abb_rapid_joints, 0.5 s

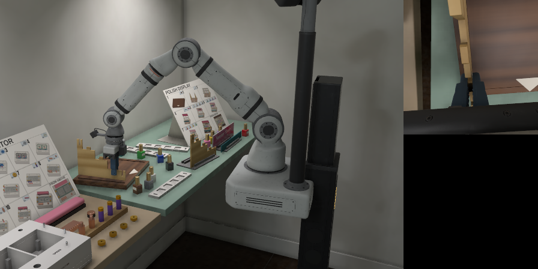R joints -14 43 94 -1 40 10, 630 139 66, 4 0 -100, 8 -100 0, 5. Torso joints 522. Camera -242 1734 807, 29 -90 -31, -95 -31 1
MoveAbsJ [-13.9,43.3,94.5,-0.7,40.1,9.6], vmax, fine, tool0;
g_MoveTo 5.4;
Set_torso [522.3];

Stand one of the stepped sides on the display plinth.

MoveAbsJ [-13.9,43.9,94.0,-0.8,39.6,9.7], vmax, fine, tool0;
g_MoveTo 0.4;
